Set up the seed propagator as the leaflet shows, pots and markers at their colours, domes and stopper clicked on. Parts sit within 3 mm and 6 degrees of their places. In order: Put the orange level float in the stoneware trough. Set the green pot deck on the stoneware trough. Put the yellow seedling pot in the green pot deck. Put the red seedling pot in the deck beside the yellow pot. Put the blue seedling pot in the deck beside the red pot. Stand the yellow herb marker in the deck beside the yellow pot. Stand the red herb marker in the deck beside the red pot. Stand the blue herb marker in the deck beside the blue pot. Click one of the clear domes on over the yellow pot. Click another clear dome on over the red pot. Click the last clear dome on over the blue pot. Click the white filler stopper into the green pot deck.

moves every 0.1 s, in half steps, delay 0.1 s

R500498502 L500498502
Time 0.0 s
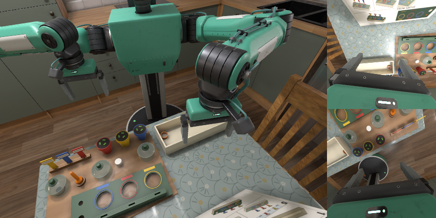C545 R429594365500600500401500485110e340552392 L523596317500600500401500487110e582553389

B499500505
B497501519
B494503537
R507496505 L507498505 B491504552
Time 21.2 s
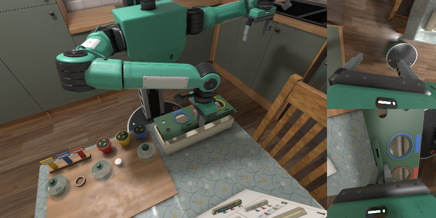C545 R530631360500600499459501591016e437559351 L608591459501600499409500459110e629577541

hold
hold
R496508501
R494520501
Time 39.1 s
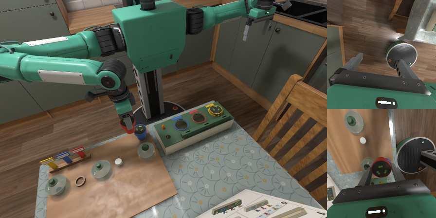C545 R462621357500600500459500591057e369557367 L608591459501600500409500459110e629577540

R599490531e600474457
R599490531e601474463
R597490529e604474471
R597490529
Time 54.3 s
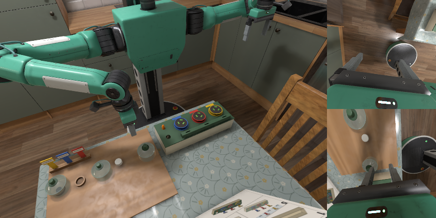C545 R459628351501600500458500591044e368558367 L608591459500600499409500459110e629577541

R395490468
R395490468500502500496
R395490468
R395490468500500500496
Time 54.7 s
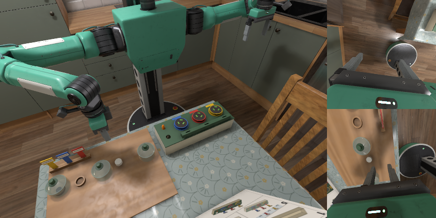C545 R437626344501600500459500591036e351566381 L608590459501600499409500459110e629577541

R395490468
R395488468498500502496
R397488468
R397490470500500500497
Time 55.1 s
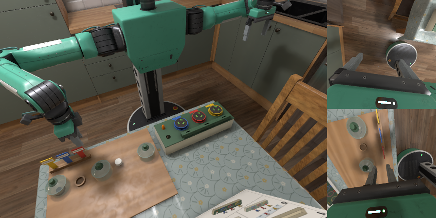C545 R414624336501600500459500591028e340574393 L608590459501600499409500459110e629577541

R397494470
R399498470500502502497
R414514473
R434530482
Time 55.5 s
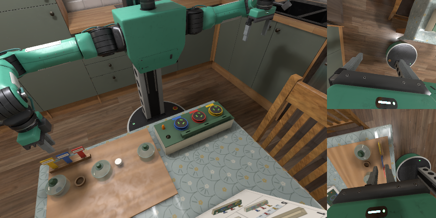C545 R392622329501600501459500591022e334579402 L608590459501600500409500459110e629577541

R464530490
R489522498
R500514502
hold
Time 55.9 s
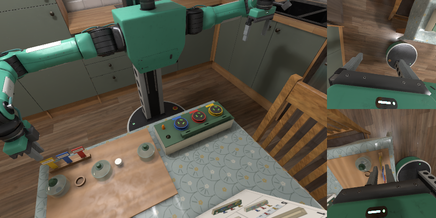C545 R383629326500600501459500591022e333581405 L608590459501600500409500459110e629577540

R500500502
R500500502
hold
hold
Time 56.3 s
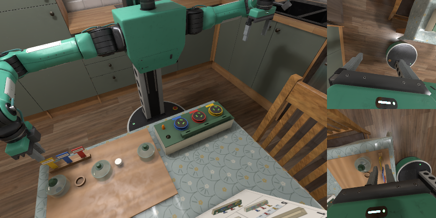C545 R383630326500600500459500591022e333581405 L608590459501600500409500459110e629577540

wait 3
R502496502
hold
R500498502
hold
hold
R500508502
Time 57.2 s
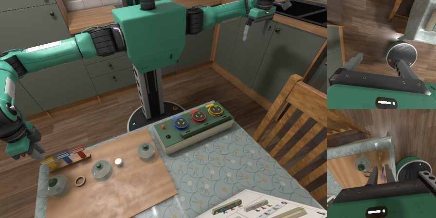C545 R383630326500600500459500591022e333581405 L608590459501600500409500459110e629577540

R500520502
R498534502
R498540500
R498532500
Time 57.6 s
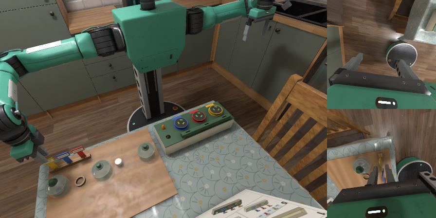C545 R383636326500600501460500591022e333581405 L608590459501600500409500459110e629577540

R498520500498500500497
R498510502
R500504502
hold
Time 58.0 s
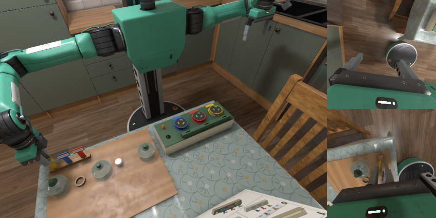C545 R383640326500600500460500591019e333581405 L608590459501600500409500459110e629577540

hold
R498498502500500500481
hold
hold
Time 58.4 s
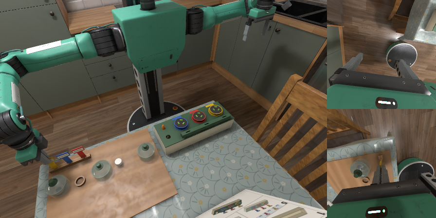C545 R383640326500600500460500591002e333581405 L608590459501600500409500459110e629577540

R500498502
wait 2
R500484502
R500464502
R500436502
R503412504
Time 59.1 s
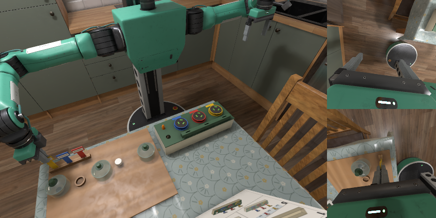C545 R383636326500600500459500591002e333581405 L608590459501600500409500459110e629577540

R518402507
R534406510
R560424516
R584448523
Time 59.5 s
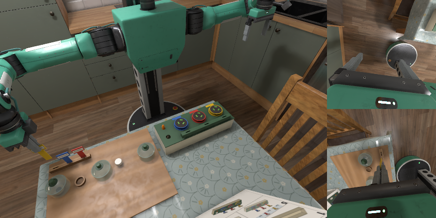C545 R387617327500600500460500591002e334579403 L608590459501600500409500459110e629577540

R596472527
R601488528
R603496528e533466455
R603498528
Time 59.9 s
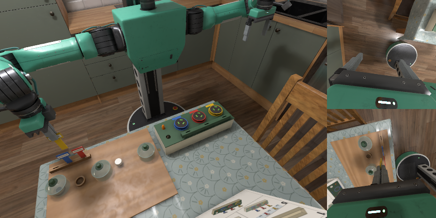C545 R406610332499600500459500591002e339575394 L608590459501600500409500459110e629577540

R603494528
R601496528
R601496528500498498500
R603498528
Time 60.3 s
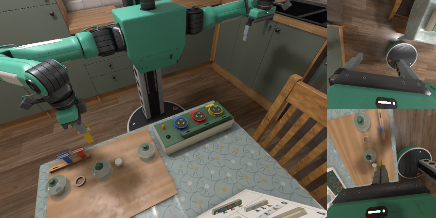C545 R431610339499600500459500591002e351566381 L608590459501600500409500459110e629577541

R603496528e563462446
R601496528
R601494528
R601496528
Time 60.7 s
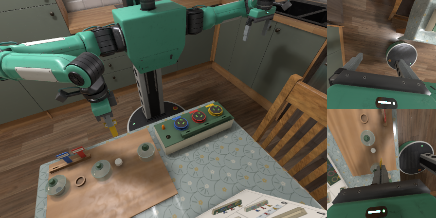C545 R454609345500600500459500591002e366559369 L608591459501600500409500459110e629577540

R603496528e587468452
R601496528e592468457
R600496526e594476460
R601496528e597478466
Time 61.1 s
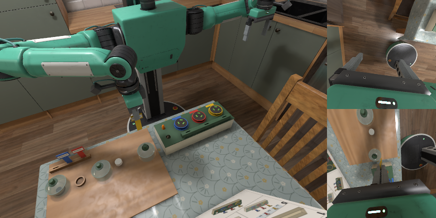C545 R473609351500600500459500591002e380553361 L608590459501600500409500459110e629577541

R601496528e601478472
R601496528e601482475
R600496526e602486481
R600496526e603488487
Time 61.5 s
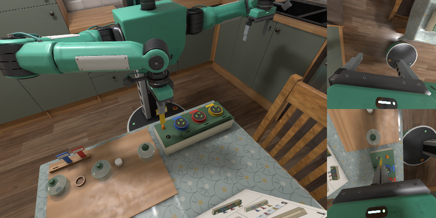C545 R496609357500600500459500591002e402549355 L609591459501600500409500459110e629577541

R599496529e602492492
R599496529e603494497
R598498527e604496503
R600496526e603498508
